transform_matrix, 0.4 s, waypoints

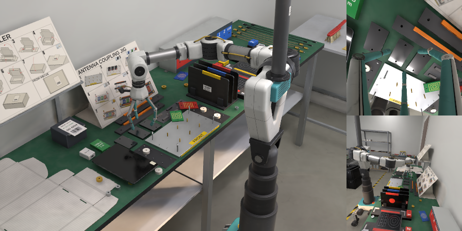R 618 31 44, 0 0 -100, -7 -100 0, 89, tips 0 -51 199, 44 26 199, -44 26 199. Base. Camera -590 1569 1368, 46 -70 -55, -83 -55 0
matrix: 0.997 -0.074 0.000 0.618 -0.074 -0.997 0.002 0.031 0.000 -0.002 -1.000 0.044; gripper: 0.089; thumb: 0.000 -0.051 0.199; index: 0.044 0.026 0.199; middle: -0.044 0.026 0.199
base: 0.000 0.000 0.000

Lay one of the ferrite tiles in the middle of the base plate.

matrix: 0.997 -0.083 -0.001 0.615 -0.083 -0.997 0.003 0.034 -0.001 -0.003 -1.000 0.002
